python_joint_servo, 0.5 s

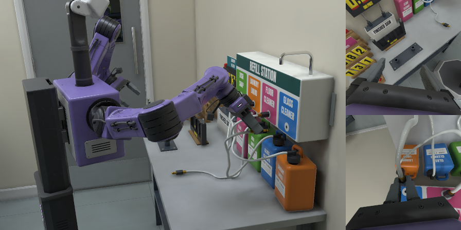R joints 165 75 29 122 41 99 -155, 503 -414 286, 51 -37 -77, 32 92 -23, 18. L joints 151 -10 -61 138 -131 99 153, 355 377 229, 59 -46 -66, -79 -49 -37, 94. Torso joints 687. Base. Camera -218 -1312 716, 40 86 -31, 90 -44 -5
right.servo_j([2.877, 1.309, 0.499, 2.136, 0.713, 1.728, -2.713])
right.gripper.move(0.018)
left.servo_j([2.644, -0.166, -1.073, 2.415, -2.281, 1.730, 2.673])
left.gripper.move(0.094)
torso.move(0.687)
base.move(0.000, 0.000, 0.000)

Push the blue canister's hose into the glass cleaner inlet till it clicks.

right.servo_j([2.701, 1.288, 0.641, 2.008, 0.756, 1.618, -2.778])
right.gripper.move(0.000)
left.servo_j([2.642, -0.165, -1.072, 2.416, -2.278, 1.728, 2.672])
